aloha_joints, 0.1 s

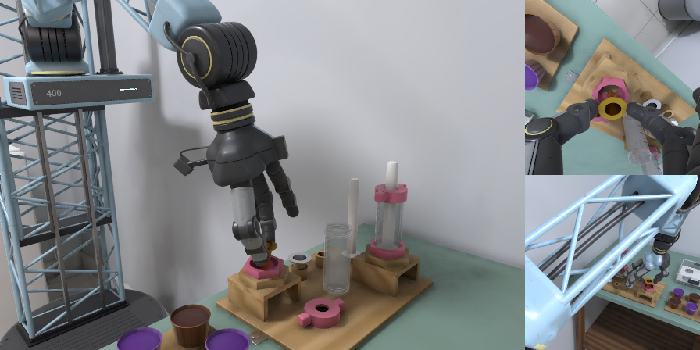R joints 21 63 28 75 -24 40 -115, 912 -26 909, 15 15 -98, -56 83 4, 36, tips 0 -30 176, 30 110 167, 0 29 178, -30 110 167. Torso joints 609. Camera 1332 -430 1164, -70 67 -25, 70 72 -1
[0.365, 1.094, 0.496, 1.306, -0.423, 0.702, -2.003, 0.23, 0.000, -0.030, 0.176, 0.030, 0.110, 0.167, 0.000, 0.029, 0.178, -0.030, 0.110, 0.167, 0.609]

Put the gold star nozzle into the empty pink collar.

[0.364, 1.107, 0.493, 1.301, -0.427, 0.694, -2.005, 0.24, 0.000, -0.031, 0.176, 0.030, 0.110, 0.167, 0.000, 0.030, 0.178, -0.030, 0.110, 0.167, 0.609]
